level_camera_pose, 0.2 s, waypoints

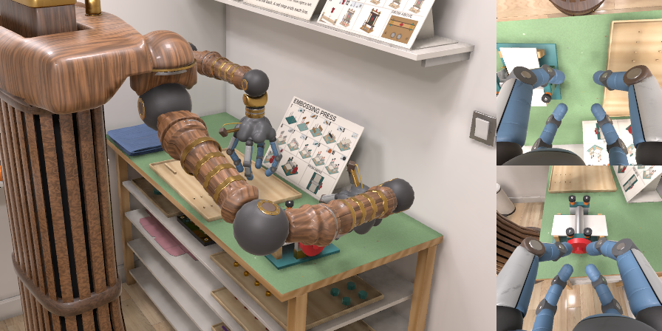R 246 828 1543, -38 59 71, 82 57 -3, 39, tips 0 -30 179, 29 0 179, 0 29 179, -29 0 179. L 27 822 1847, 0 100 0, -96 0 29, 69, tips 0 44 179, 45 0 179, 0 -45 179, -45 0 179. Base. Camera 1030, 0 40 92, 100 -1 0
R562707636462559571582557497039t500500500i500500500m500500500r500500500 L507706712500600500404500529069t500500500i500500500m500500500r500500500 B500500500

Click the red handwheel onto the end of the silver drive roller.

done
